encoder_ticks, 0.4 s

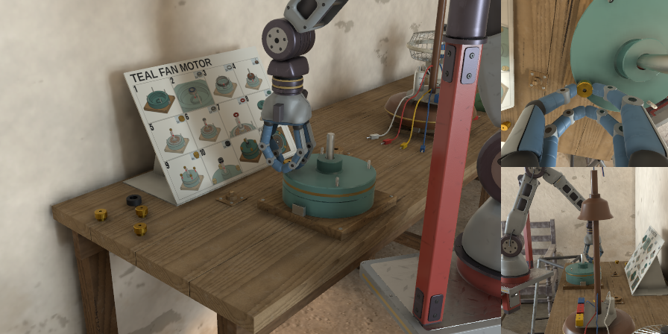R joints -38 16 122 0 41 168, 658 272 107, 1 0 -100, -64 -77 -1, 18, tips 18 -16 146, 18 17 146, -18 6 142, -18 -4 142. Torso joints 298. Base. Camera -348 608 530, 90 -23 -38, -26 -97 0
1613,2236,3438,2048,2514,3963,18,18,-16,146,18,17,146,-18,6,142,-18,-4,142,298,0,0,2048

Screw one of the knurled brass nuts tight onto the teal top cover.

1616,2228,3446,2050,2514,3764,21,18,-18,147,18,20,146,-18,7,142,-18,-5,142,298,0,0,2048
